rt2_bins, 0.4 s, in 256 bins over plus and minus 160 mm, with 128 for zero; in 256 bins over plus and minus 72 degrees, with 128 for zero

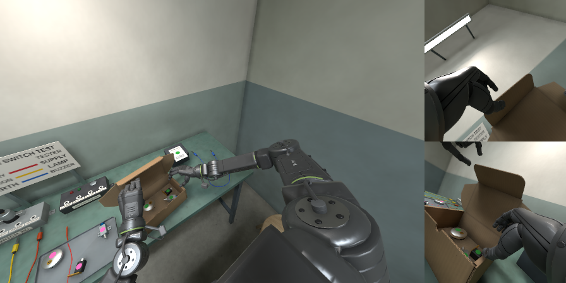R 537 -159 930, 27 58 -77, 69 45 58, 48, tips 13 9 104, 18 69 105, 3 69 105, -10 70 102, -23 72 91. L 498 -25 1072, 90 -25 -34, -29 23 -93, 14, tips 13 -21 104, 13 -58 105, 6 -37 61, -8 -34 55, -18 -32 49. Base. Camera 120 -53 1503, 61 -47 -64, -61 -79 0

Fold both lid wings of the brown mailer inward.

0 128 128 128 128 128 128 79 128 128 128 128 128 128 128 128 128 128 128 128 128 128 128 128 128 128 128 128 128 208 128 130 128 128 126 129 128 129 130 128 128 129 128 127 129 128 128 128
